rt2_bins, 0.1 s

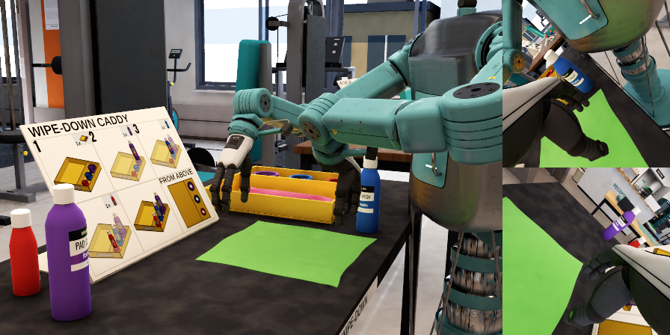R 563 55 88, 1 1 -100, 52 85 2, 68, tips 15 5 124, 21 88 126, 4 88 125. L 350 157 87, -1 -2 -100, 46 89 -2, 68, tips 15 -5 124, 21 -88 126, 4 -89 125. Base. Camera 580 1170 384, -5 -98 -20, -100 5 0

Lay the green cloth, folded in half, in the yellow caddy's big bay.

0 128 128 128 128 128 128 73 128 128 128 128 128 128 128 128 128 128 128 127 128 128 128 73 128 128 128 128 128 128 128 128 128 128 128 128
